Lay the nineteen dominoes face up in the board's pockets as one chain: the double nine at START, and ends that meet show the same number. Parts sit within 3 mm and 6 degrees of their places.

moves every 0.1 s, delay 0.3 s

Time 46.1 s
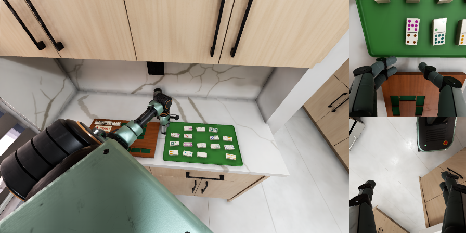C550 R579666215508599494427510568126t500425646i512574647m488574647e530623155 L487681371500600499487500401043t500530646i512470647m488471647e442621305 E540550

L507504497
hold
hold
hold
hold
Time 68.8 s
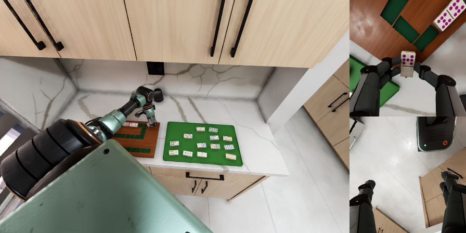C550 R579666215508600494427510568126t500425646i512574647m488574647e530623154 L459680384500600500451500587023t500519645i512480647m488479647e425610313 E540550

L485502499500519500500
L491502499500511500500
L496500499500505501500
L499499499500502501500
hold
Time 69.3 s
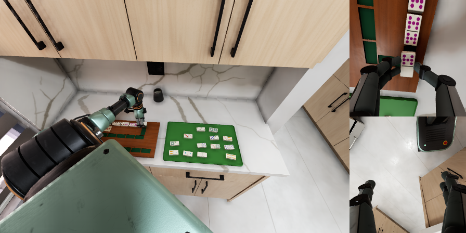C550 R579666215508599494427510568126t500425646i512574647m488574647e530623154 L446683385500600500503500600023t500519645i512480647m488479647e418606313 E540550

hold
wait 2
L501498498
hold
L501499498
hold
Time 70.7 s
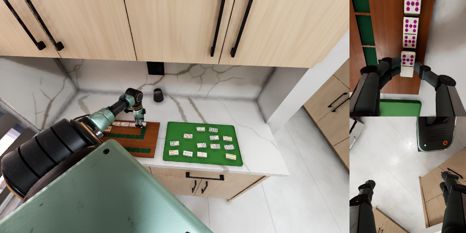C550 R579666215508600494427510568126t500425646i512574647m488574647e530623154 L445684385500600500507500600023t500519645i512480647m488479647e418606313 E540550

L500502498
L500500498
hold
hold
L500499499t500496499i500504499m500503499
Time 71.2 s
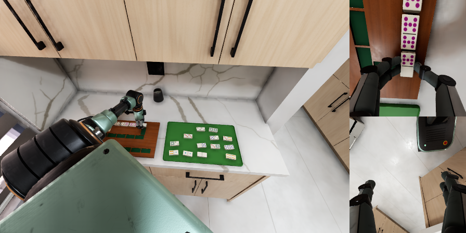C550 R579666215508600494427510568126t500425646i512574647m488574647e530623154 L445687385500600500505500600023t500519645i512480647m488479647e421607313 E540550

Lt500499500i500500501m500500501
Lt500501500i500498500m500498500
L499497498t500503500i500497500m500497500
L499491498t500504500i500496500m500496500
L501484499t500508500i500492500m500492500
L505484497t500508500i500492500m500494500
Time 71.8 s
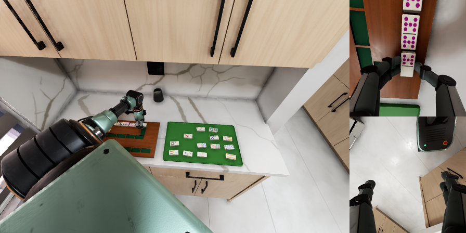C550 R579666215508600494427510568126t500425646i512574647m488574647e530623155 L445687385500600500505500600025t500521646i512480647m488478647e421607313 E540550

L510488495
L518492492500499500500i500497499
L526494489
L535496486500499500500
L543498483500498500500
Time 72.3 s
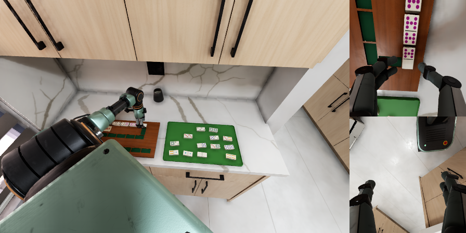C550 R579666215508599494427510568126t500425646i512574647m488574647e530623154 L447681385500600500505500600042t500530646i512471647m488471647e418605312 E540550

L547498481500498500500
L549499480500498500500
L549499480500498500500
L549499480500498500500
L549498480
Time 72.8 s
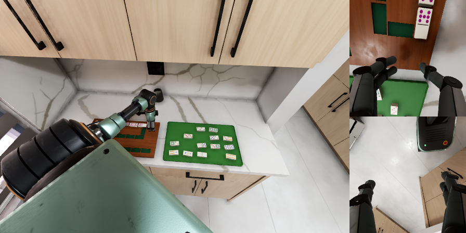C550 R579666215508599494427510568126t500425646i512574647m488574647e530623154 L467680377500600500502500600043t500531646i512470647m488471647e426614309 E540550

L550499480500498499500
L548499481
L550499480500498500500
L549499480500498500500
L549499480500498500500
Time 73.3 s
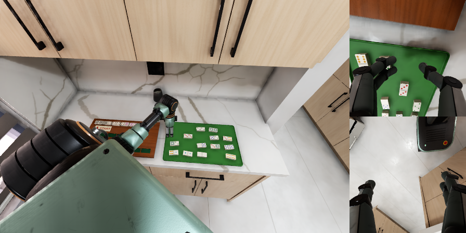C550 R579666215508599494427510568126t500425646i512574647m488574647e529623155 L494680367500600500499500600044t500531646i512470647m488471647e447624302 E540550

L548501480500498500500
L548504481
L542506483500499500500
L535507485500498500500
L524508490
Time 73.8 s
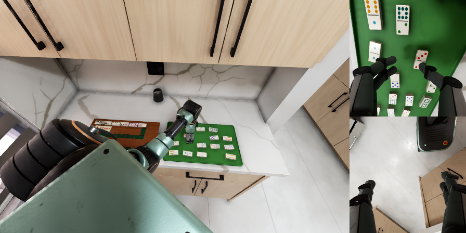C550 R579666215508600494427510568126t500425646i512574647m488574647e529622155 L522680356500600500495500600044t500531646i512470647m488471647e472626294 E540550

L514507494
L506504497
hold
hold
L499499499
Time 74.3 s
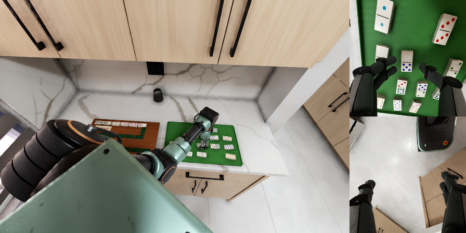C550 R579666215508600494427510568126t500425646i512574647m488574647e529622155 L538684350499600500493500600044t500531646i512470647m488471647e485623291 E540550

hold
hold
hold
L498499500
hold
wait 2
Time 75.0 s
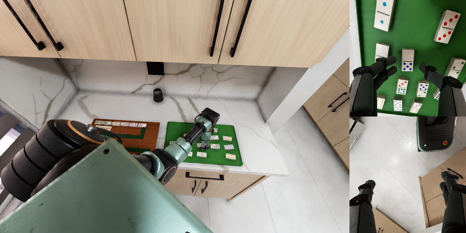C550 R579666215508600494427510568126t500425646i512574647m488574647e529622155 L539685350500600500493500600044t500531646i512470647m488471647e486623291 E540550

L499507499t500494500i500505500m500506500
L499514499
L499513499t500494500i500505500
L499507500t500494500i500505500m500506500
Lt500494500i500505500m500506500
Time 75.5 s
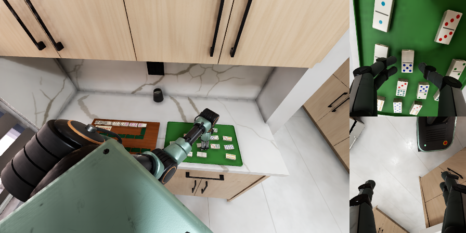C550 R579666215508600494427510568126t500425646i512574647m488574647e529622155 L539687350500600500493500600039t500528646i512472647m488473647e485623291 E540550

Lt500494500i500505500m500506500
Lt500494500i500505500m500506500
L499498499t500500499i500505500m500501499
L499492499t500496498i500502499m500504498
L499484500500499500500t500492497i500503499m500506498
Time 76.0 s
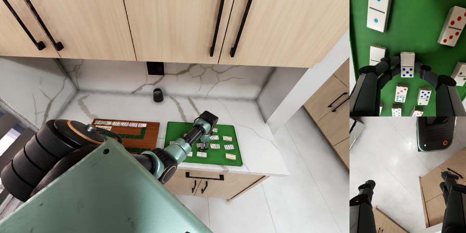C550 R579666215508600494427510568126t500425646i512574647m488574647e529622154 L539690350500600500493500600025t500521646i512479647m488480647e485623291 E540550

L496480500500496500500t500489497i500504498m500507498
L491481500500493500500t500490497
L484485501500487500500t500492497i500506498
L478490502500481500500
L470494504500474500500
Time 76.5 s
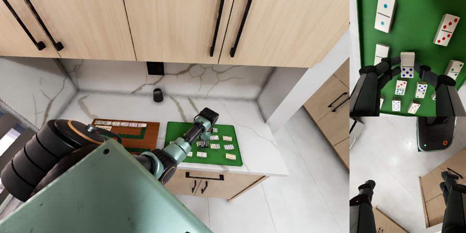C550 R579666215508600494427510568126t500425646i512574647m488574647e529622154 L538684350500600500489500599023t500519646i512479647m488480647e485624291 E540550

L464497505500469500500
L460499505500465499500
L459499505500464499500
L458499505499464500500
L459499505499463500500
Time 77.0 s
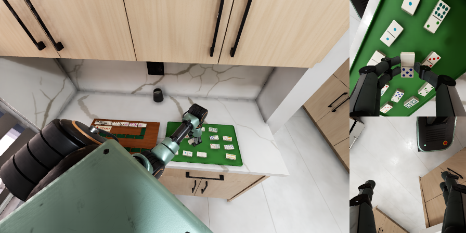C550 R579666215508600494427510568126t500425646i512574647m488574647e529622154 L523680352500600500446500584023t500520645i512479646m488480647e474627291 E540550

L459499505500463500500
L459499505500463500500
L459500505500463500500
L458499505500463500500
L458499504499463500500
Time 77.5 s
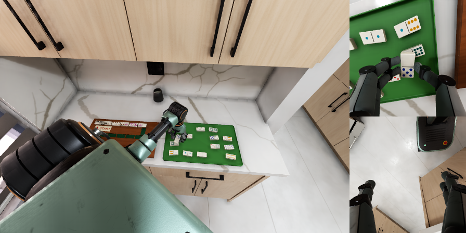C550 R579666215508600494427510568126t500425646i512574647m488574647e530622154 L500680355500600500405500530023t500520645i512479646m488480647e452628293 E540550

L460499504499464500500
L459499505500463500500
L459499505500463500500
L459499505500463500500
L459499505500464500500
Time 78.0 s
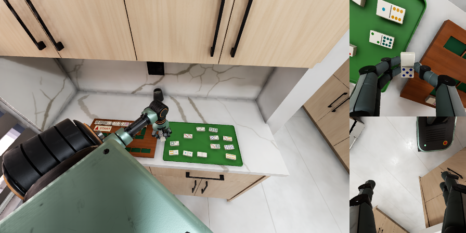C550 R579666215508600494427510568126t500425646i512574647m488574647e530623155 L478680358500600500408500461023t500519645i512479646m488480647e428621298 E540550

L459501504500464500500
L460503504500464500500
L466504504500468500500
L472503503500474500500
L480503502500482500500
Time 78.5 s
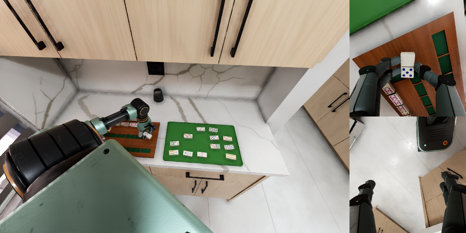C550 R579666215508600494427510568126t500425646i512574647m488574647e530623154 L455681361500600500455500411023t500519645i512479646m488480647e407604302 E540550

L487503501500488500500
L495501499500494500500
L499499499
hold
hold
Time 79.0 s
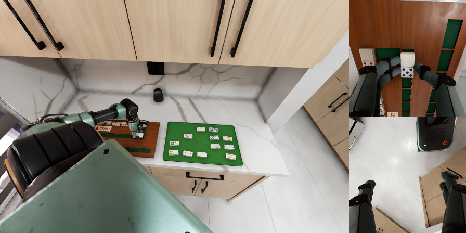C550 R579666215508599494427510568126t500425646i512574647m488574647e530623154 L443683363500600500491500400023t500519645i512479646m488480647e399594304 E540550

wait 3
L501499499
hold
L501498498
hold
hold
L501503499
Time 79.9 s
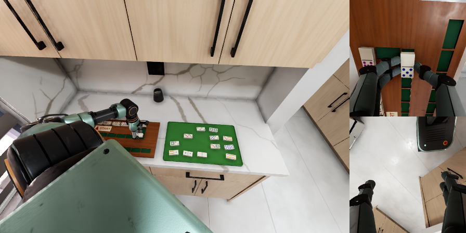C550 R579666215508600494427510568126t500425646i512574647m488574647e530623155 L443683363500600500492500400023t500519645i512479646m488480647e399594304 E540550

L502506500500502500500
L503507499
L502505499
L501503499
L500502499
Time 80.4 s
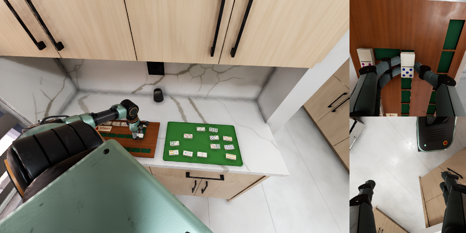C550 R579666215508600494427510568126t500425646i512574647m488574647e530623155 L444685363500600500490500400023t500519645i512479646m488480647e400596304 E540550

hold
hold
L500498499
L500497499
L500497499
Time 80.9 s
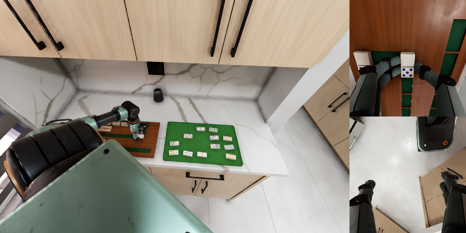C550 R579666215508600494427510568126t500425646i512574647m488574647e530623155 L444687363500600500490500401023t500520645i512479646m488480647e402599303 E540550

L499498499
L499500499
L500502499
L501502499
hold
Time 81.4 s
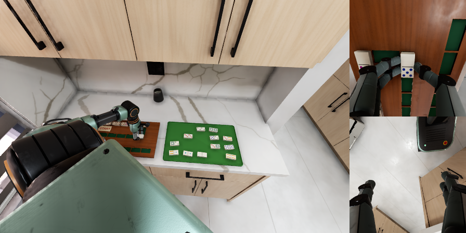C550 R579666215508599494427510568126t500425646i512574647m488574647e530623154 L444687363500600500490500401023t500520645i512479646m488480647e401598303 E540550

hold
L501500499t500496499i500503499m500504499
L501499499500500500500t500499500i500501500m500501500
Lt500502500i500498500m500498500
L501498499t500503500i500497500m500497500
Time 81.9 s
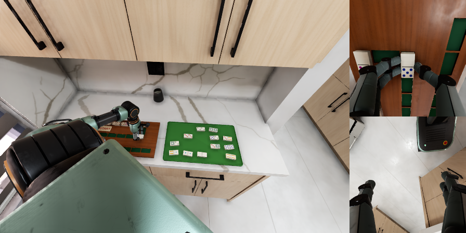C550 R579666215508600494427510568126t500425646i512574647m488574647e530623155 L444687363500600500490500401023t500520645i512479646m488481647e402599303 E540550

L501492499t500504500i500496500m500496500
L501485499t500508500i500492500m500492500
L504484498t500511500i500490500m500489500
L509488496
L517491494
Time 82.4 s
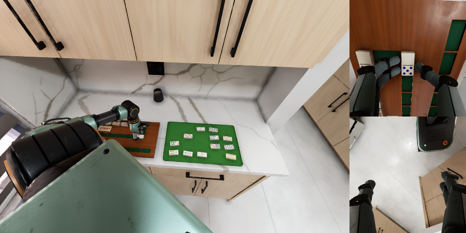C550 R579666215508600494427510568126t500425646i512574647m488574647e530623155 L444685363500600500490500401030t500524646i512476646m488477647e401598303 E540550

L524494492500501500500
L533497489
L540498487
L544498485500501500500
L546499485
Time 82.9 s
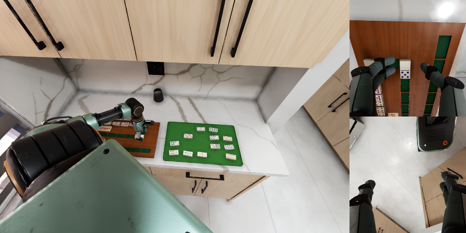C550 R579666215508599494427510568126t500425646i512574647m488574647e530623155 L453680361500600500489500401050t500534646i512467646m488467647e402597304 E540550

L546499486501501500500
L547499485501501500500
L547500485500502500500
L545501485
L541502486
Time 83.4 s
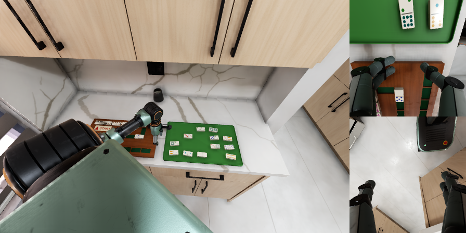C550 R579666215508599494427510568126t500425646i512574647m488574647e530623155 L477680353500600500487500401050t500534646i512467646m488467647e420617296 E540550

L532503489
L523503492500501500500
L514502495
L506500498
hold
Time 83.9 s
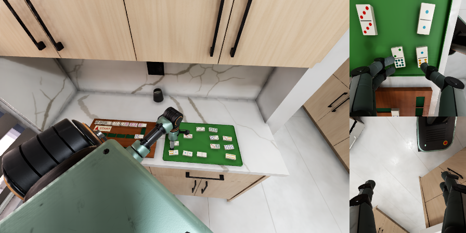C550 R579666215508600494427510568126t500425646i512574647m488574647e529623155 L498682347500600500486500401050t500534646i512467646m488467647e444629288 E540550

hold
hold
hold
L499500499
L498500499
hold
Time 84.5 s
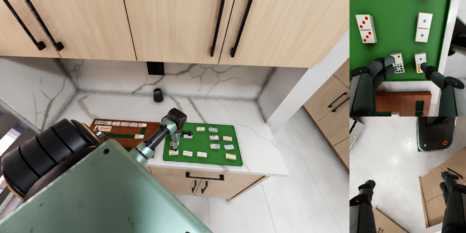C550 R579666215508600494427510568126t500425646i512574647m488574647e530623155 L501682346500600500485500401050t500534646i512467646m488467647e449630286 E540550

hold
hold
B501497500
B506486500
B512472500
B517460500
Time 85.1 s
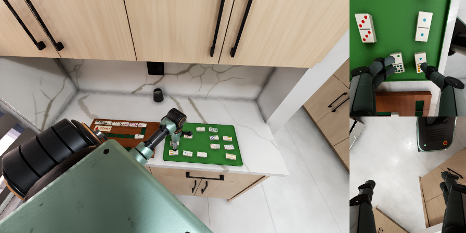C550 R579666215508600494427510568126t500425646i512574647m488574647e530623155 L501682346500600500485500401050t500534646i512467646m488467647e449630286 E540550

B520453499
B521449499
B520451500
B517459500
B513469500
